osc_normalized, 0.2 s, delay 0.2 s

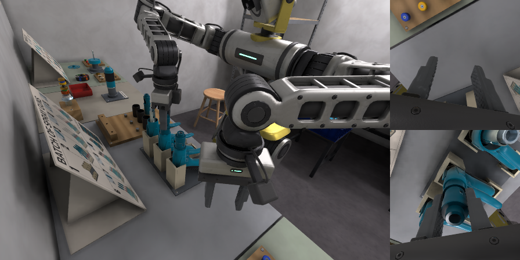R 414 -28 170, 0 0 -100, -70 -72 0, 29. L 468 290 184, 0 0 -100, 76 -65 0, 48. Base. Camera 672 426 497, -54 -63 -56, -80 60 8

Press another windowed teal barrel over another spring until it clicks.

[-0.002, -0.001, -0.044, 0.000, 0.000, 0.000, 0.67, 0.000, 0.000, 0.000, 0.000, 0.000, 0.000, 0.13, 0.000, 0.000, 0.000]
